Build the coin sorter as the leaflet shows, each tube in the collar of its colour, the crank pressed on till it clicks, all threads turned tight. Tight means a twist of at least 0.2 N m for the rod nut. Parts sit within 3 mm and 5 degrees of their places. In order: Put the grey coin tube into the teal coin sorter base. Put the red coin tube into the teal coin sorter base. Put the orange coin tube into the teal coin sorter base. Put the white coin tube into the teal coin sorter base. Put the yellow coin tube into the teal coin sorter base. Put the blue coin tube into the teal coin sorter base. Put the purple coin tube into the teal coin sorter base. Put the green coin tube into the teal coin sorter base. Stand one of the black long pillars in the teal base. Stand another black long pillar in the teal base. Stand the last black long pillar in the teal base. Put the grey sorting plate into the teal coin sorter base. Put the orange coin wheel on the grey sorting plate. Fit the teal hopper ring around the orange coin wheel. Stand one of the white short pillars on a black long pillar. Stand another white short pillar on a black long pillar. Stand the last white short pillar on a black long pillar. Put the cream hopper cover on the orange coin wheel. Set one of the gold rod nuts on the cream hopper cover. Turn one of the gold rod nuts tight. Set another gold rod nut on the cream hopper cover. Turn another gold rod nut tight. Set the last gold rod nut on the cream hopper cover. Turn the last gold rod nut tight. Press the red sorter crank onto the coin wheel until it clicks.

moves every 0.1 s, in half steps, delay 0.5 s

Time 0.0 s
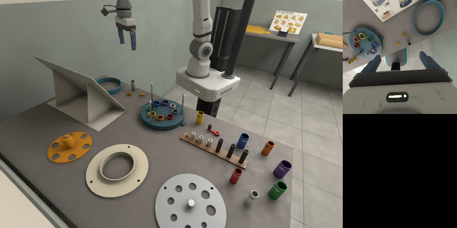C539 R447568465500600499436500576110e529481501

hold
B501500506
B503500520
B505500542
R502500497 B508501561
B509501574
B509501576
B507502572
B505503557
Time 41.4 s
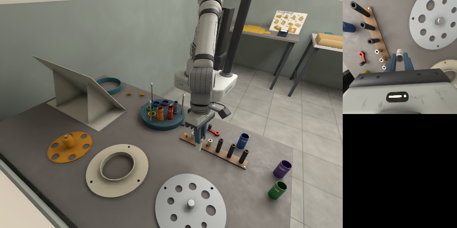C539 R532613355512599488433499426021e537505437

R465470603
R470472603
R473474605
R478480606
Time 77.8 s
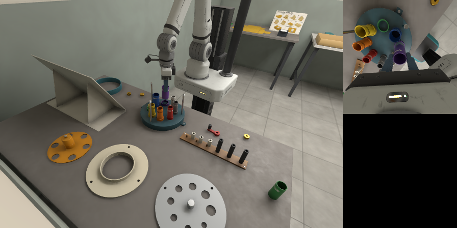C539 R497613438500600500494500600036e533482485

hold
hold
R501502498
R499508497501500498500
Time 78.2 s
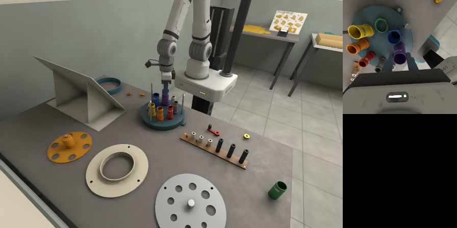C539 R498618438500600500494500600036e530483482

R498510499
R500510500
R502510501
R500510500
R500514500
R500512500
R502510501498500499500
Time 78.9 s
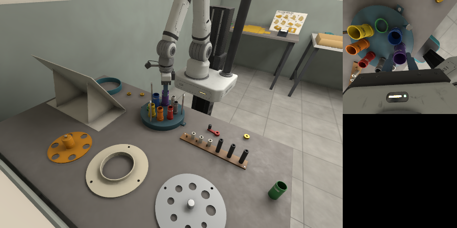C539 R497619437500600500494500600036e529484481

R500508500
R500506500
hold
hold
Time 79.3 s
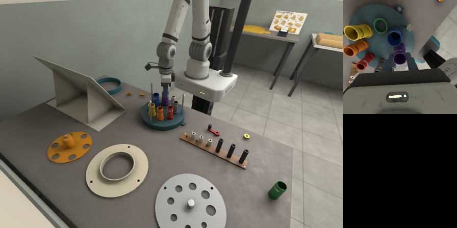C539 R497621438500600500494500600036e528484479

R500500500
hold
hold
hold
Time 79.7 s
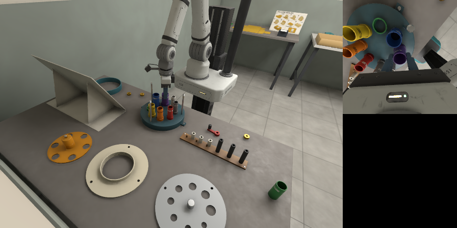C539 R497623438501600500494500600036e527485478

R500500500500500500510
R500500500500500500507
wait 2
R500494500
R500480500
R503464495
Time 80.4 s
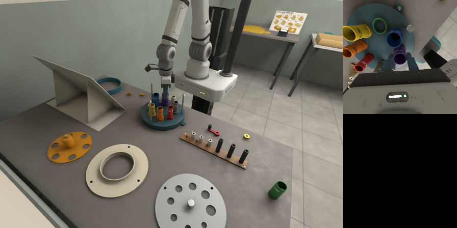C539 R497623438501600500494501600042e527485478

R506444483500496500500
R513434463500488500507
R521436438500478500500
R530450416500470500500
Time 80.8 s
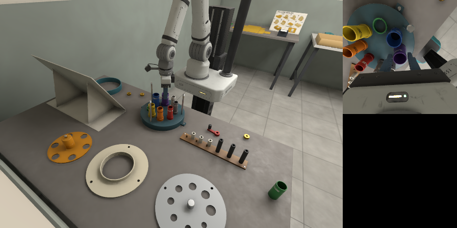C539 R497622438501600500494501600043e527485478

R536468403500466500500
R541486398500464500500
R544500398499462502500
R546510397498462503500
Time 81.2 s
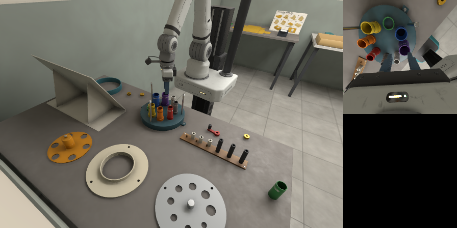C539 R499610432501600499488501599047e533482484

R550514399498462503500
R553514401495462504500
R555516402495462504500
R557516403495462504500
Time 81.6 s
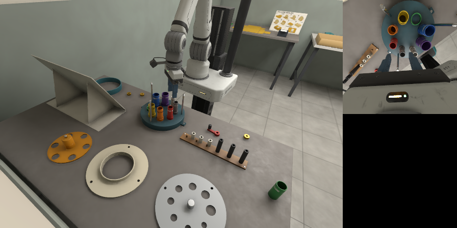C539 R506604415500600500467500594050e535483478

R561516404495462504500
R565516406493462503500
R569518411493462503500
R570518412493462503500
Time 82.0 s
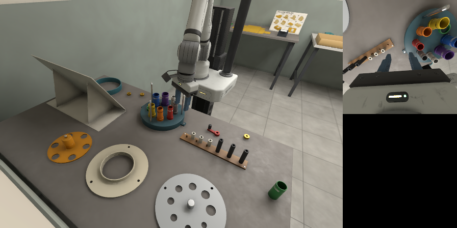C539 R518607391497600498440500580050e536488464

R572518413493462503500
R574516417492462502500
R578516419493460500500
R581514421495460501500
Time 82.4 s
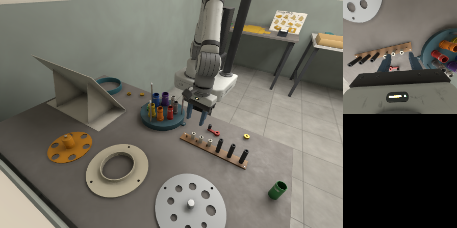C539 R532610372495600494420500560050e541495451

R585514423495462501500
R587514427496462500500
R589514430496462500500
R590514433497464498500
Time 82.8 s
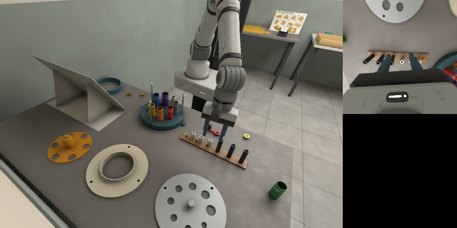C539 R545613356495599489408500539050e547502440

R593512435498464499500
R591510439498464499500
R590510445498466499500
R583510452498468499500
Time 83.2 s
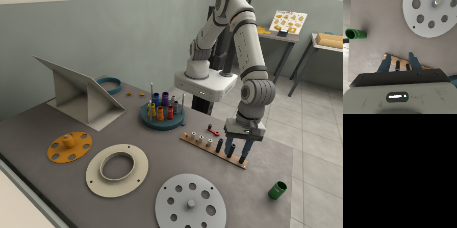C539 R565617338498599485400500508050e555513430

R571508461498474499500
R550510472500482500500
R527514486500490500500
R510516495
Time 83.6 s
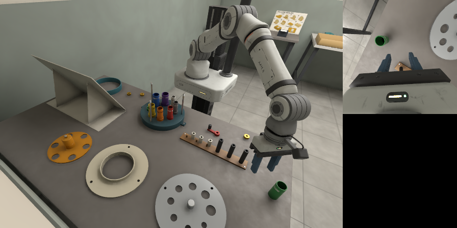C539 R585619325503599484402500482050e563526421

R501510498
hold
hold
hold
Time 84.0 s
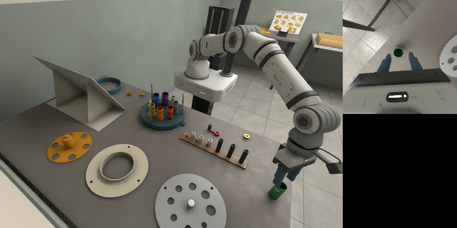C539 R598621318505599485406500466050e570540415

hold
hold
hold
R500502500
R502506501
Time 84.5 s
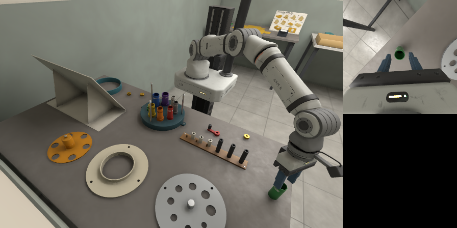C539 R598623318506599484406500465050e571543414

R502510501
R502510501
R499510502
R499510502
R500510500
R500510500
R500512500
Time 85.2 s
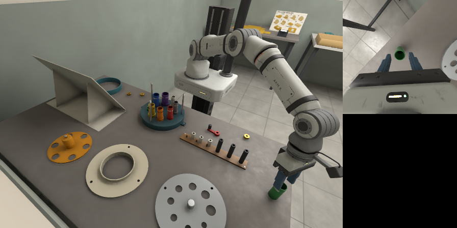C539 R599624318506599484406500465050e571543414

R500512500
R500510500500500500491
R500510500
R500508500
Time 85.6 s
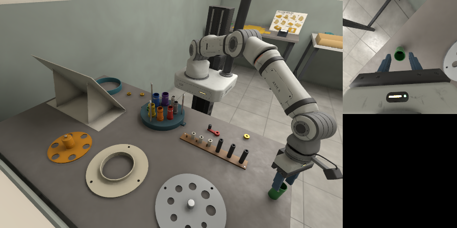C539 R599627318506599484406500465050e571544414

hold
R500500500
R500500500500500500460
R500500500
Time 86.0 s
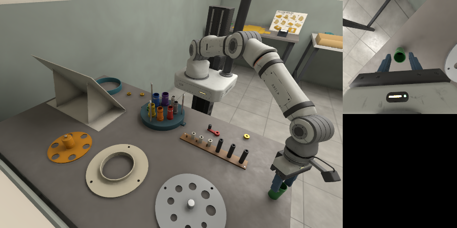C539 R599629318506599484406500465050e571545413

hold
hold
hold
hold
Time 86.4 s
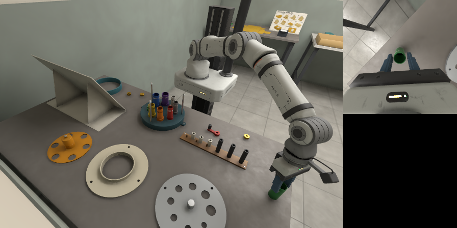C539 R599630318506599484406500465041e571545413

R496486502
R491474506
R470470519500504500500
R446476535500508500500
R424478547500512500500
R416478557500512500500
